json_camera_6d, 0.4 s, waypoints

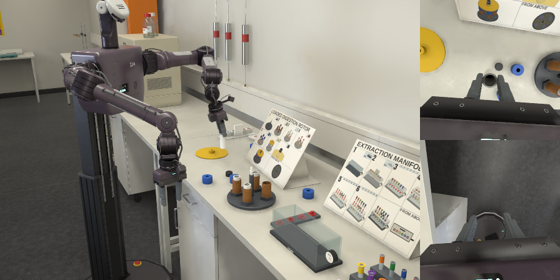R -137 211 1469, 2 95 32, -78 22 -58, 53. L 62 -33 1977, 25 89 39, 37 28 -88, 28. Base. Camera 810, -2 -95 -32
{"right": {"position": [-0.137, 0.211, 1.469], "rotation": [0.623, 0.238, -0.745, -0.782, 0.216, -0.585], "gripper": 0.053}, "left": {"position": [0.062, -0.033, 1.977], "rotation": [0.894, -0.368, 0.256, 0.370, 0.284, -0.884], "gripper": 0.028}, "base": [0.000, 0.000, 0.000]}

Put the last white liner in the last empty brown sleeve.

{"right": {"position": [-0.137, 0.212, 1.468], "rotation": [0.613, 0.238, -0.753, -0.789, 0.217, -0.574], "gripper": 0.053}, "left": {"position": [0.063, -0.032, 1.977], "rotation": [0.894, -0.368, 0.255, 0.370, 0.286, -0.884], "gripper": 0.000}, "base": [0.078, -0.071, 0.084]}
